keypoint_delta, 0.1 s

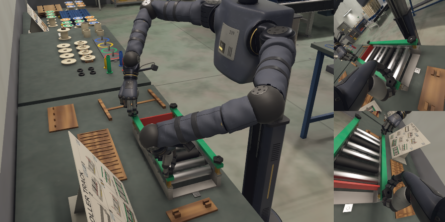R -154 713 1282, 1 100 0, -10 0 -100, 27, tips 17 25 124, 24 67 125, 7 68 125, -10 42 56, -22 42 51. L -6 714 884, 0 100 0, -26 0 -97, 28, tips 14 -25 124, 24 -68 125, 6 -67 125, -10 -43 56, -22 -42 51. Base. Camera 830, -1 49 87, 100 2 0

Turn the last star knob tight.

R504500499504500486492501518t502514497i499493499m500493497r500499501l501500501 L501499500498500516505501481t503489498i499507499m500505498r500500500l500500500 B500500500
